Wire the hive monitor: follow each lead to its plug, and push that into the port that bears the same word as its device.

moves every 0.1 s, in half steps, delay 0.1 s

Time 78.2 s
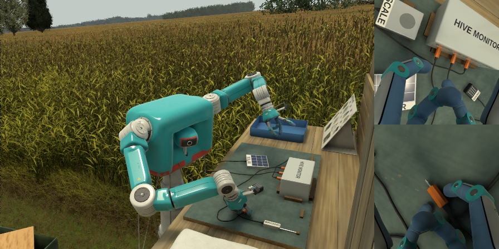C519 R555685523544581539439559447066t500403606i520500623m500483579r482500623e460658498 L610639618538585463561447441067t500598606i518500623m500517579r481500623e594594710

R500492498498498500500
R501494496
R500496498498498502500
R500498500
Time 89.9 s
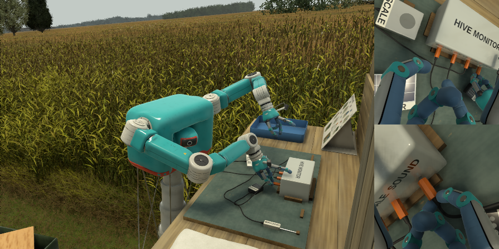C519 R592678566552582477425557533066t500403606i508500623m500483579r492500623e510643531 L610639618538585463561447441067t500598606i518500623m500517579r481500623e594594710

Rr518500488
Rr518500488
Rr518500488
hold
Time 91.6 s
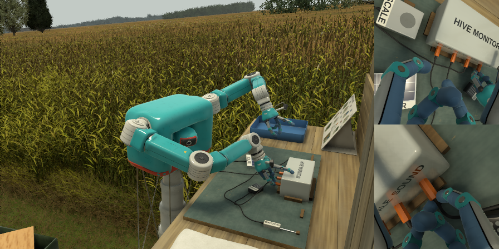C519 R594678565551583477424556533066t500403606i508500624m500483579r493500622e511642533 L609639618538585463561447441067t500598606i518500623m500517579r481500623e594594710

R500494498
R494494501
R494494501r507500497
R493496503r511500495
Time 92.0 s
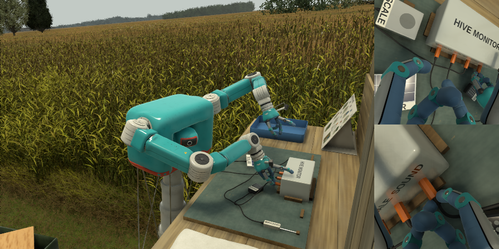C519 R594678565552582477425557533066t500403606i508500624m500483579r493500622e510642532 L610639618538585463561447441067t500598606i518500623m500517579r481500623e594594710

Rr515500492
R495496503r518500489
Rr518500488
Rr518500488
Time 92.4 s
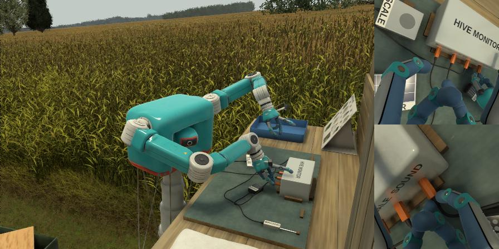C519 R593678565552582477425557533066t500403606i508500624m500483579r493500623e510642532 L610639618538585463561447441067t500598606i518500623m500517579r481500623e594594710

Ri502500499r503500496
Ri509500500r491500500
Ri509500500
Ri509500500r491500500
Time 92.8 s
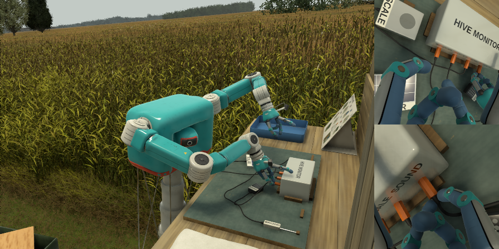C519 R593678565552582477425557533066t500403606i512500623m500483579r490500622e510642532 L610639618538585463561447441067t500598606i518500623m500517579r481500623e594594710

Rr491500501
Ri503500500r496500501
Ri501500500
hold
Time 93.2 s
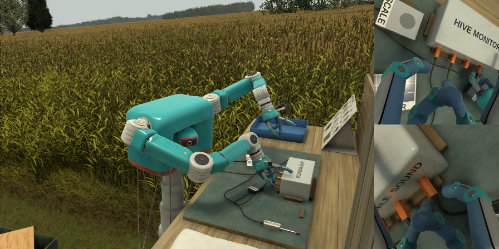C519 R593677565552582477425557533066t500403606i519500624m500483579r481500623e510642532 L610639618538585463561447441067t500598606i518500623m500517579r481500623e594594710

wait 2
R493482503
R485462508
R470432514
R457410520
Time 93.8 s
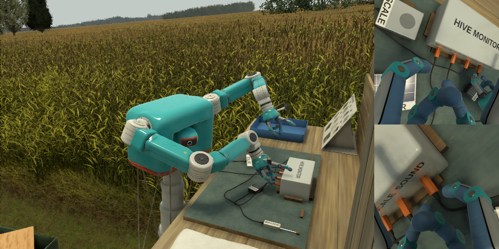C519 R592674566552582477425557533066t500403606i519500624m500483579r481500623e510641531 L610639618538585463561447441067t500598606i518500623m500517579r481500623e594594710

R444400524e505438479
R436402527502500502500e504412474
R431406529501500504500e501394478
R429416532e498390486
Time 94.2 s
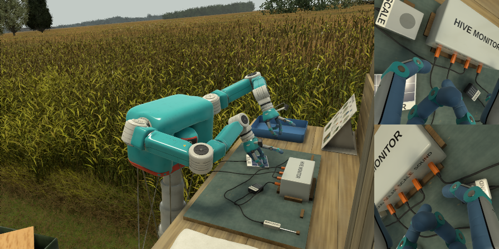C519 R579652572552582478424557533066t500403606i519500624m500483579r481500623e511622525 L610639618538585463561447441067t500598606i518500623m500517579r481500623e594594710

R433434529e491400491
R444450524502500502500e490418497
R459466516e492442501
R474480510e494466501
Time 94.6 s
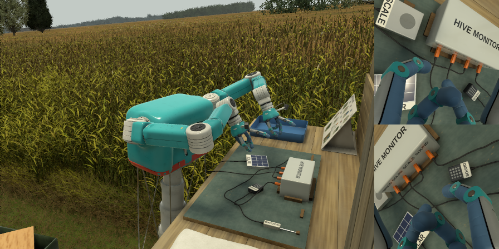C519 R565639577551583478424555533066t500403606i519500624m500483579r481500623e509604524 L610640618538585463561447441067t500598606i518500623m500517579r481500623e594594710

R489488505500500502500
hold
hold
hold
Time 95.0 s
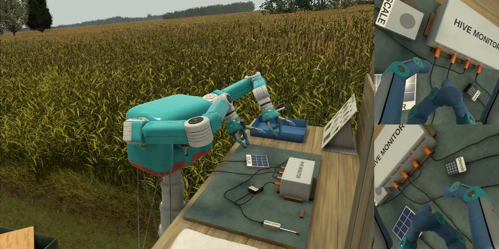C519 R563637578550584478423555533066t500403606i519500624m500483579r481500623e509602524 L610639618538585463561447441067t500598606i518500623m500517579r481500623e594594710

hold
hold
hold
hold
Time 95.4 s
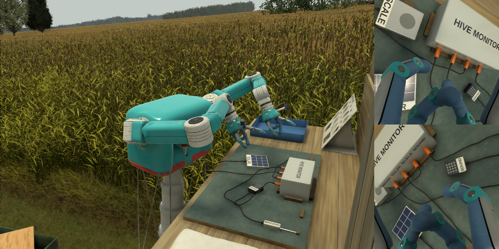C519 R563637578550584478423554533066t500403606i519500624m500483579r481500623e509602524 L610639618538585463561447441067t500598606i518500623m500517579r481500623e594594710

hold
hold
hold
hold
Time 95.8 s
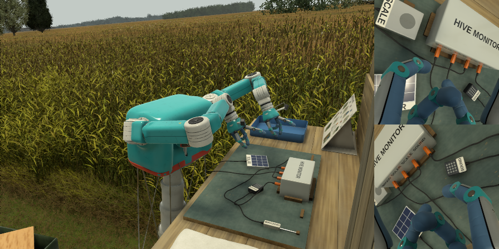C519 R563638578550584478423554533066t500403606i519500624m500483579r481500623e509602524 L610639618538585463561447441067t500598606i518500623m500517579r481500623e594594710

done
